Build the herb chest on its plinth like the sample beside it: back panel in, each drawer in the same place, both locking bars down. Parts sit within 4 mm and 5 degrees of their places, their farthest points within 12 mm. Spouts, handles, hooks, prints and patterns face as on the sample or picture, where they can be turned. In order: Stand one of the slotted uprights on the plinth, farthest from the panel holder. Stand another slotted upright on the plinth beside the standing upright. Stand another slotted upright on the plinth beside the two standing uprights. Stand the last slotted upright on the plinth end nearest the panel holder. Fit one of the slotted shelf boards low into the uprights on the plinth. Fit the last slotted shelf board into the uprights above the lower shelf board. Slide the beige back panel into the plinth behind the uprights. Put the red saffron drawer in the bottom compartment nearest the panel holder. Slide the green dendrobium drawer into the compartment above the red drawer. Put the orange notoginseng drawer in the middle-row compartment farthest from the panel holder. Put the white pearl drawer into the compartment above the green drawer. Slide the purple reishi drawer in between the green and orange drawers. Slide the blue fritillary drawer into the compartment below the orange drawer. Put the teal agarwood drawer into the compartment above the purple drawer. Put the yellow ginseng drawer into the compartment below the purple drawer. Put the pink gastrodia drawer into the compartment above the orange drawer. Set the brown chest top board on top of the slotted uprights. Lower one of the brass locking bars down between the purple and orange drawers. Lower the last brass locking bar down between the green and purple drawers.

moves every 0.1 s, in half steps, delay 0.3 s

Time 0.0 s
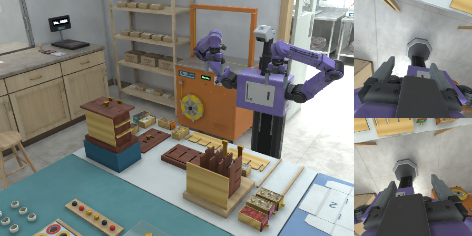C527 R557665736500600500418500557094e542648810 L640673694500600500418500557094e718649689

hold
R500496500 L500496500
R500486500e500486500 L500486500e500486500
R500470500e500470500 L500470500e500470500
R500452500e500452500 L500452500e500454500
R501438502e504442500 L501438502e499444503
R501436502e506440499 L500436500e497442504
R500440500e504442500 L500440500e499444503
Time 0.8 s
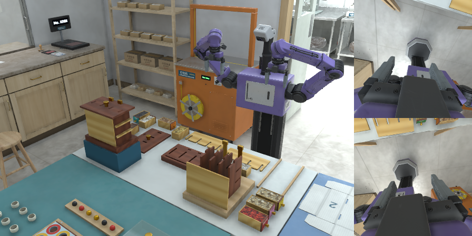C527 R557663736500600500418500557094e542646810 L640671694500600500418500557094e718647689

R500444500e503444501 L500444500e499446503
R500446500e502446499 L500446500e501446502
R500448500e500448500 L500448500e500448500
R500450500e497450499 L500450500e502450499
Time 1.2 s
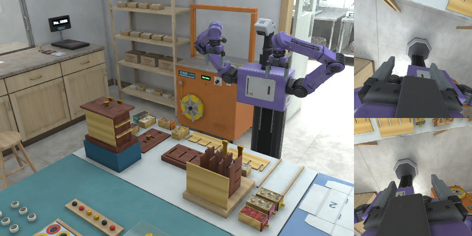C527 R557653736500600500418500557094e543637810 L640660694500600500418500557094e717638690

R500450500e497450499 L500450500e501450497
R500450500e498448501 L500450500e502448499
R500448500e498448501 L500448500e502448499
R500454500e496452500 L500454500e503450496
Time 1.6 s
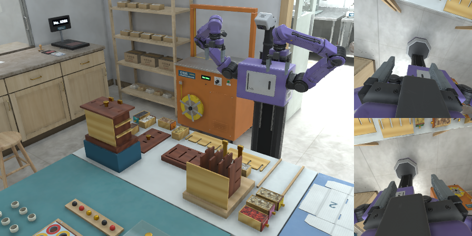C527 R557644736500600500418500557094e543628810 L640651694500600500418500557094e717629690

R500466500e491462500 L501466502e502460495
hold
hold
hold
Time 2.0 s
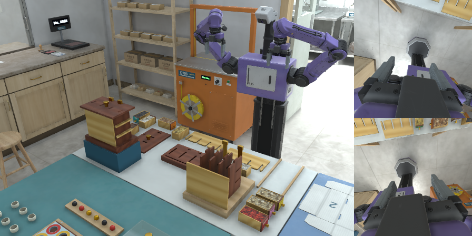C527 R557635736500600500418500557094e543619810 L640643694500600500418500557094e717620690

hold
hold
hold
B504500502
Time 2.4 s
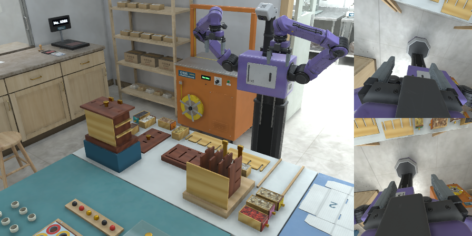C527 R557633736500600500418500557094e542617810 L640641694500600500418500557094e718617689

B514500508
R499500498 B528500517
L495502491 B541501525
B552501531
B560502536
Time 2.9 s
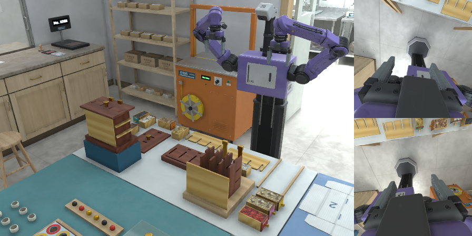C527 R556633734500600499417500556094e540616807 L640640693500600499417500556094e717617688

B566502539
R502500499 L502500499 B568503541
R504498498 B568503540
B566502538
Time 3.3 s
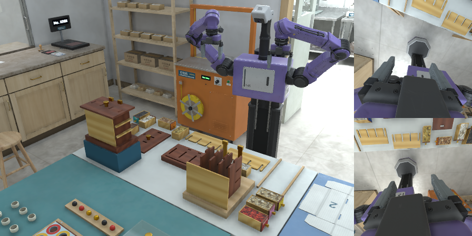C527 R549633706500600500412500548094e528617782 L636641673500600500412500548094e714617677

B560502533
B552502529
B540501525
B528501515
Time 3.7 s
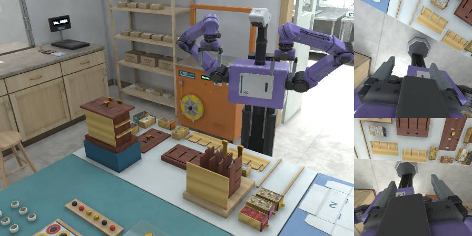C527 R544633672500600500408500538094e515616745 L634641648500600500408500538094e712617662

R501498511 B514500508
B509500498
B516500484
B532499467
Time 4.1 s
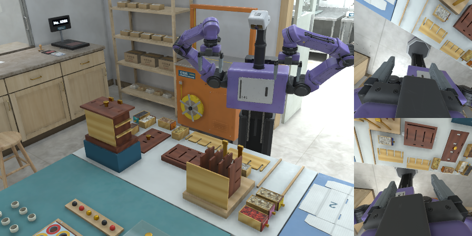C527 R543633652500600500405500532094e509616720 L634641634500600500405500532094e711617651

L493502490 B547498453
B557497443
R489506488 B562497440
B562497439
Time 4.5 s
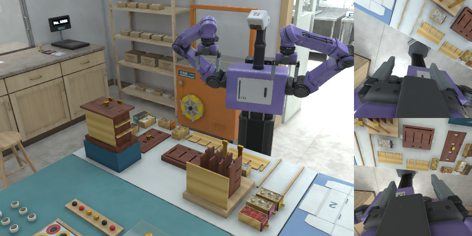C527 R538632652500600499407500537094e506616718 L628640629500600499407500538094e706617642

R501496511 B558497443
B549498451
B536499465
B520500480
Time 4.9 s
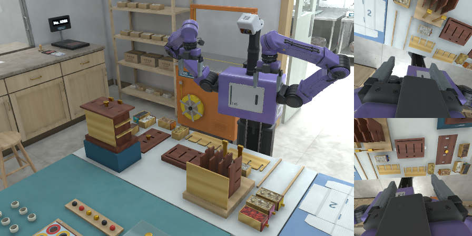C527 R515634642500600500415500552094e498617715 L600641604500600500415500552094e682617607

R509496504
L512496510
hold
hold
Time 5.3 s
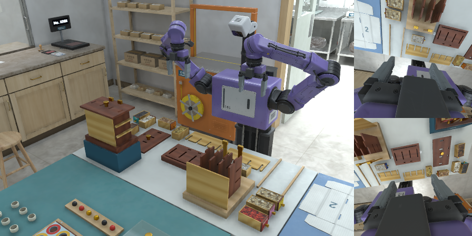C527 R503634639501600500420500560094e492617714 L584641594501600500420500560094e663617587

hold
hold
hold
hold
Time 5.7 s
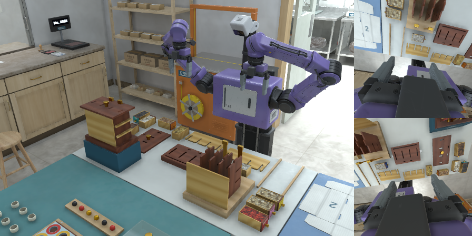C527 R505633641500600500420500560094e492616714 L586641596500600500420500560094e663617587

R509512486
R514528466500500500460
R525554435500500500460
R533570413500500500460
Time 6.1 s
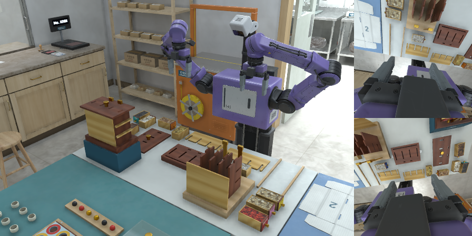C527 R505633641500600500420500560094e492616714 L586641595500600500420500560094e663617587

R543582401500500500469e482520413
R546586397e487524405
R548588396e492526403
R545590396e501526402
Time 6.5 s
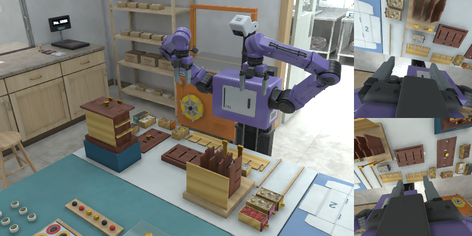C527 R509642630500600500420500560038e490618707 L586641595500600500420500560094e663617587

R545592396e507528401
R545592396e512532401
R545592396e518534400
R545592396e525538401
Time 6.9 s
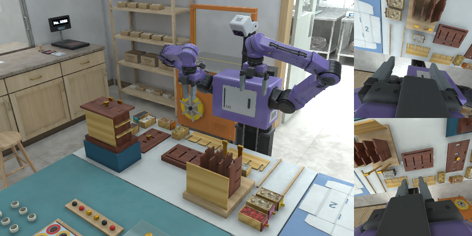C527 R516657613500600501420499560030e489621691 L586641595500600500420500560094e663617587

R543594396498502501500e532542402
R544594398e538548404
R542594399e544552407
R542590404e549556412
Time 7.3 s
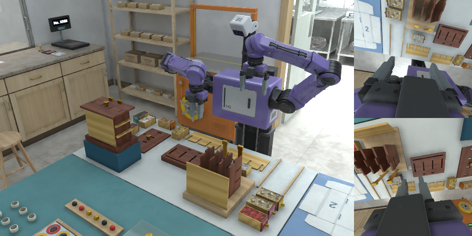C527 R524672595500600501420499560030e492626674 L586641595500600500420500560094e663617587

R534578419
R527558439
R515534463
hold
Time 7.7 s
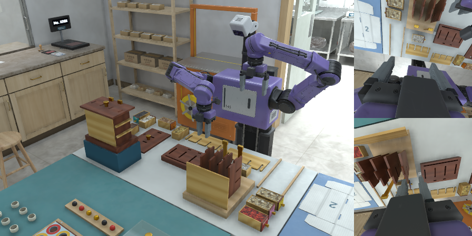C527 R531688578500600501420499560030e499635658 L586641595500600500420500560094e663617587

hold
R500500500
hold
hold
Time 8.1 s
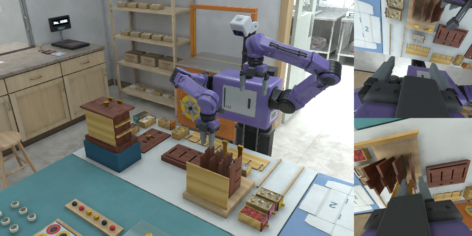C527 R534694572500600500420499560030e505640651 L586641595500600500420500560094e663617587

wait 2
R497512499
R497528499
R498548496499502498500
R498558496
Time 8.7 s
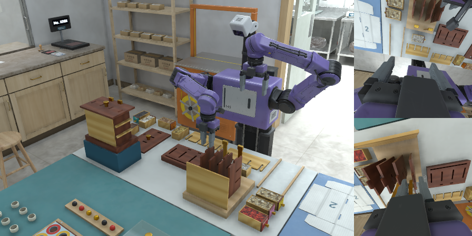C527 R534694572500600500420500560030e505640651 L586641595500600500420500560094e663617587

R499556498e489528492
R500544500500500500500
R500526500
hold
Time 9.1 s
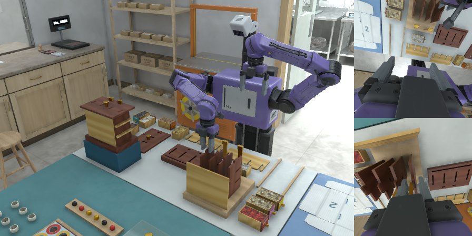C527 R533701572500600500421500561030e503642650 L586641595500600500420500560094e663617587

hold
R501500502500500500470
hold
hold
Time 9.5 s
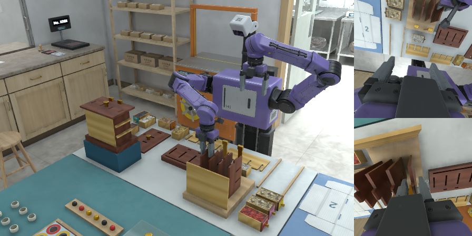C527 R533706571500600500421500561030e502645650 L586641595500600500420500560094e663617587

R500500500
R502498499
R502484499
R500470500
R500456500
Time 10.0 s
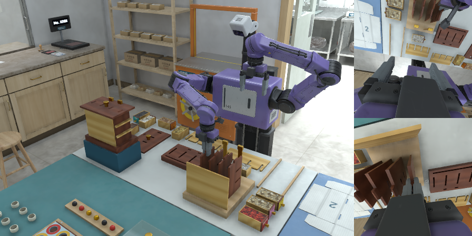C527 R533706572500600500421500561008e502645650 L586641595500600500420500560094e663617587

R500454500
R500466500
R500480500
hold
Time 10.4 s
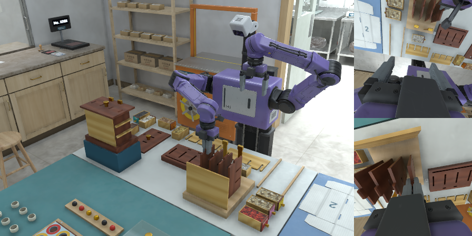C527 R533702572500600500421500561008e503643650 L586641595500600500420500560094e663617587

hold
hold
R489498517e480502513
R475496538e460496532
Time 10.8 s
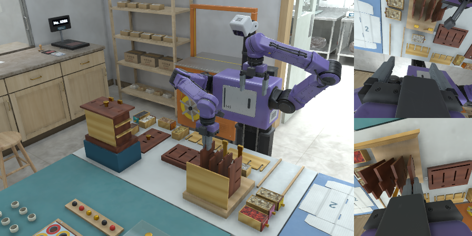C527 R533698572500600500421500561008e504641650 L586641595500600500420500560094e663617587

R453494570e433488562
R437492596e420482584
R427492615e412484604
R423494621e417490613
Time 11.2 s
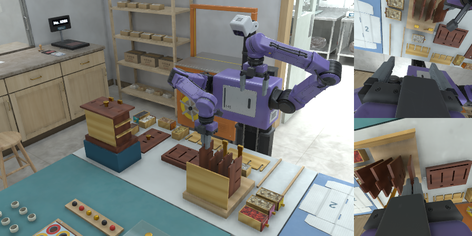C527 R531698575500600500421500561008e501641652 L586641595500600500420500560094e663617587

R424496623e425496620
R427500624e434504624
R427500624e441512630
R428502625e449520632
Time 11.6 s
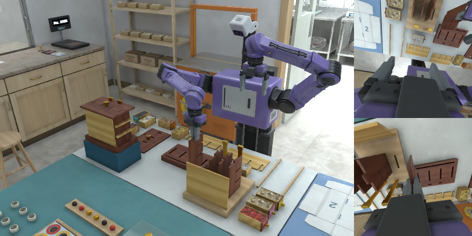C527 R519696593500600499421501561008e487639668 L586641595500600500420500560094e663617587

R426504626
R428506625502500499500
R427508624
R431510619e488554633
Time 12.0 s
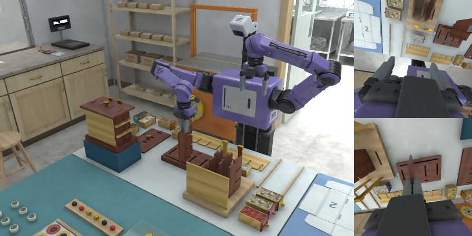C527 R507697614500600499421501561008e477640690 L586641595500600500420500560094e663617587

R442510600
R456510577
R473506543
hold
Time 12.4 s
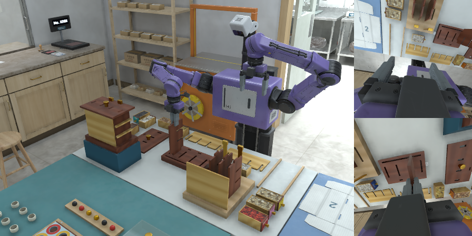C527 R495698634500600499421501561008e473646713 L586641595500600500420500560094e663617587

R497500504
hold
hold
hold
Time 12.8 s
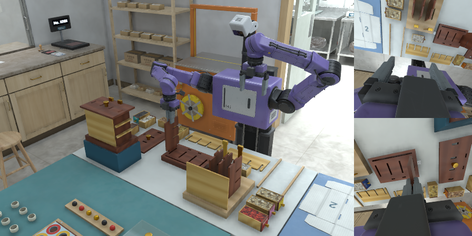C527 R490699642501600499421501561008e473652724 L586641595500600500420500560094e663617587

hold
hold
hold
R501502502
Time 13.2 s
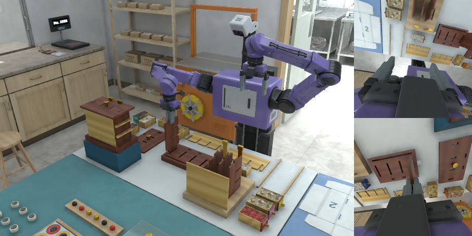C527 R490699642500600500421501561008e473652724 L586641595500600500420500560094e663617587

R502504504500498500500
R502512504
R501516502
R501524502
R500526500
R501530502
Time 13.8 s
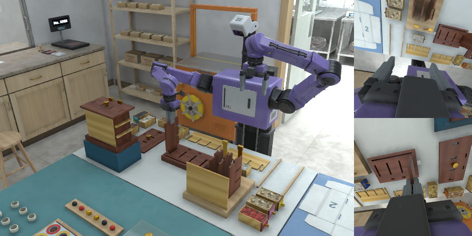C527 R491700642500600500420501560008e473653724 L586641595500600500420500560094e663617587

R500534500
R500540500
R499540498
R498532501
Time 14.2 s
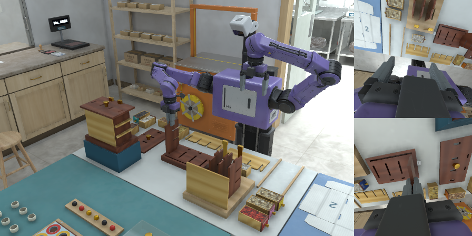C527 R491703642500600499420501560008e473654724 L586641595500600500420500560094e663617587

R498524501
R498518501
R498512501
R498504501
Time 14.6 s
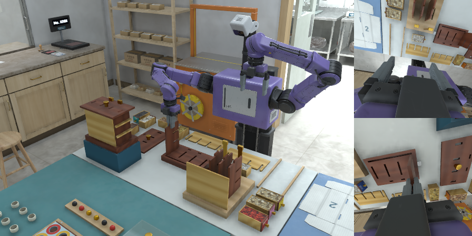C527 R491706642500600500420500560008e472654724 L586641595500600500420500560094e663617587

R498498501
hold
R500496500
hold
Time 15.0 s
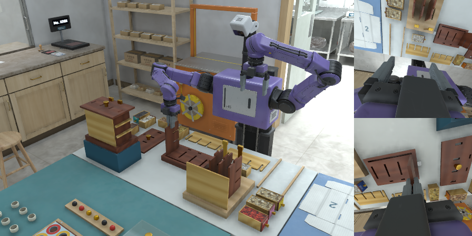C527 R491706642500600500420500560008e472654724 L586641595500600500420500560094e663617587

hold
R500498500500500500522 L489512492
R500494500 L478528484500500500460
R500478500 L457552468500500500460
R500458500 L442572458500500500460
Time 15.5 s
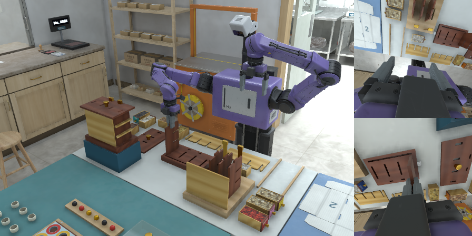C527 R491706642500600499420501560008e473654724 L586641595500600500420500560094e663617587

R500438500497496499500 L429586449
R500430500494492497540 L425590447500500500460
R499446503486482494540 L424592445499500503472
R496470509477472491535 L424592445499502503500
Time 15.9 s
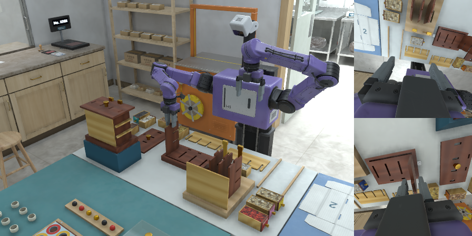C527 R491703642500600499420501560030e473653724 L580648591501600500420500560090e659619584

R492494520470466491500 L422594446
R488508529469464492500 L422594446
R484516538468464490500 L422594446
R480522544468464490500 L424594445
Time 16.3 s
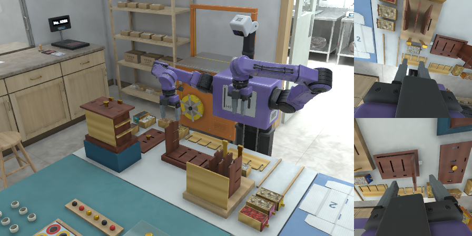C527 R491694642503600492415507553094e474653728 L567663582500600500420500560031e650622578

R478524545466464491500 L427592446
R477524543467464492500 L432590447
R478524536467464492500 L444574457
R481524528466466491500e552554556 L458556468
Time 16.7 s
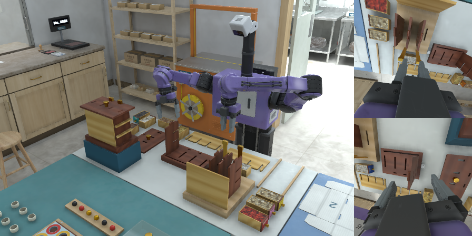C527 R488695648513596475407520531094e478665742 L554679573500600500420500560031e638628573

R483522520464466492500e546548541 L475532482
R483520515464468492500e540540533
R485520510462468493500
R485520506464468492500
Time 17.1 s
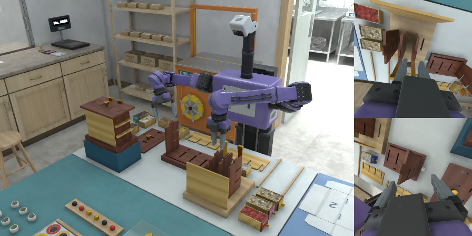C527 R484700654524589460404529507094e487677754 L544692565500600500420500560031e628634570

R486518503463468490500
R486516503463468490500
R488516502463468490500
R488514502464466492500
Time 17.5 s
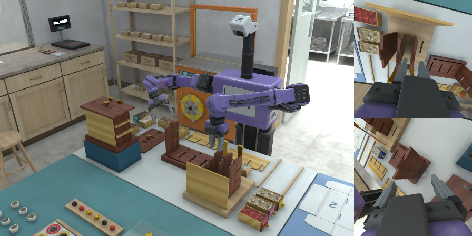C527 R482703657537577448407532482094e493684759 L543694564500600500420500560031e627635570

R489512501466466491500
R489512501466464491500
R492510502468464490500
R490510503469464492500
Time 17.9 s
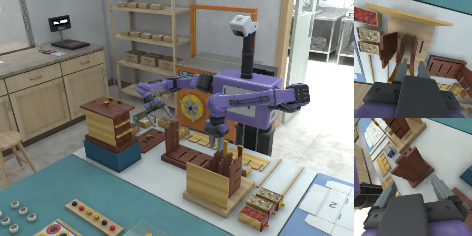C527 R479706657552563442415531458094e495687759 L543694564500600500420500560031e627635570

R490510503469464492500
R490510503467464492500
R490512503467462492500
R489514506468462494500
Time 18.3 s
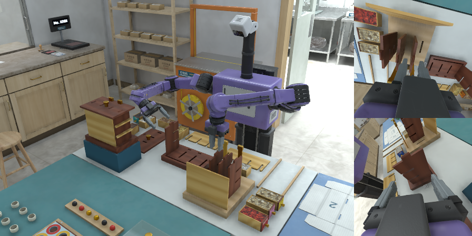C527 R478708657567548444428525435094e491685756 L543694564500600500420500560031e627635570

R486516507470462495500
R484518508470464495500
R486518507475470495500e457418421
R488514504480478497500
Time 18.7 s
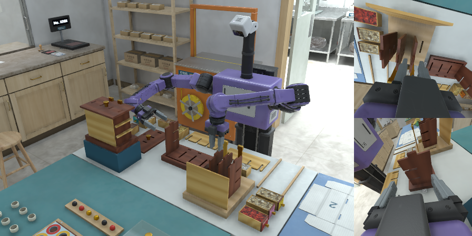C527 R476710658581534452445514417094e483678749 L543694564500600500420500560031e627635570

R492508502488488499500
hold
hold
hold
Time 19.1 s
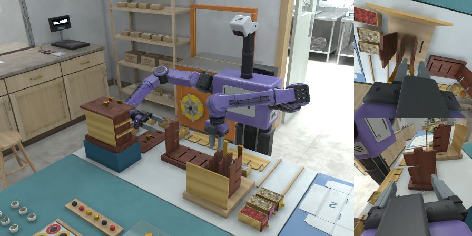C527 R473713659590525464462502407094e475665736 L543694564500600500420500560031e627635570

hold
R502500499
hold
hold
